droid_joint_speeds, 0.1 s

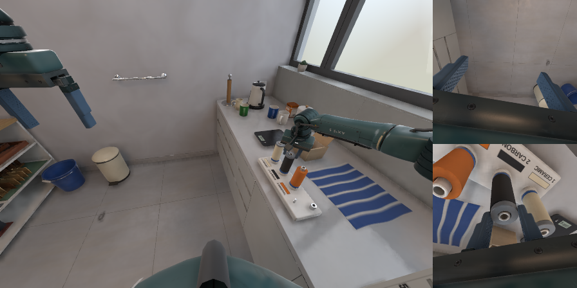R joints 88 44 -103 69 -100 70 -117, 604 -350 162, 21 -14 -97, 56 83 0, 41. L joints 143 61 -114 103 -61 108 -138, 379 317 462, 0 0 -100, 0 100 0, 110. Torso joints 466. Base. Camera 115 -1 607, 79 -1 -62, -1 -100 0

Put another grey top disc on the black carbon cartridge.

[-0.03, 0.03, 0.03, -0.02, 0.05, -0.06, -0.04, 0.50, 0.00, 0.00, 0.00, 0.00, 0.00, 0.00, 0.00, 0.00, 0.000, 0.000, 0.000, 0.00]
